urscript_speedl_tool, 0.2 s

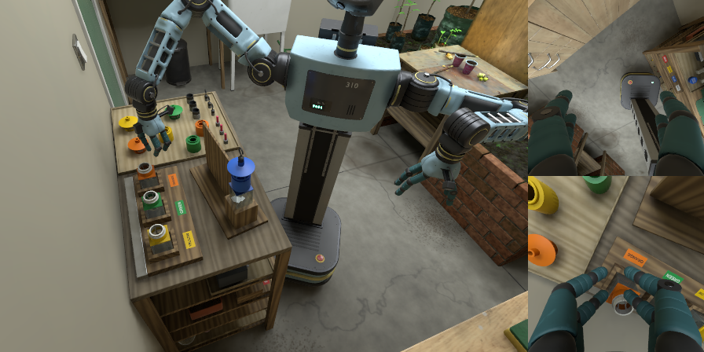R -323 739 788, 0 100 -1, 77 -1 -64, 21, tips 18 -18 131, 19 18 131, -19 19 131, -19 -19 131. L 471 638 548, 0 100 0, -97 0 22, 112, tips 19 66 131, 19 -66 131, -19 -66 131, -19 66 131. Base. Camera 1708, 4 74 68, 100 -5 0

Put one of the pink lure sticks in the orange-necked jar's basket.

speedl(in_tool([0.001, 0.008, -0.003, 0.00, 0.00, 0.00]), a=5) # right
rq_move(207) # right
set_thumb([0.000, 0.000, 0.000]) # right
set_index([0.000, 0.000, 0.000]) # right
set_middle([0.000, 0.000, 0.000]) # right
set_ring([0.000, 0.000, 0.000]) # right
speedl(in_tool([0.003, -0.008, 0.003, 0.00, 0.00, 0.00]), a=5) # left
rq_move(0) # left
set_thumb([0.000, 0.000, 0.000]) # left
set_index([0.000, 0.000, 0.000]) # left
set_middle([0.000, 0.000, 0.000]) # left
set_ring([0.000, 0.000, 0.000]) # left
set_base([0.088, 0.100, -0.37])
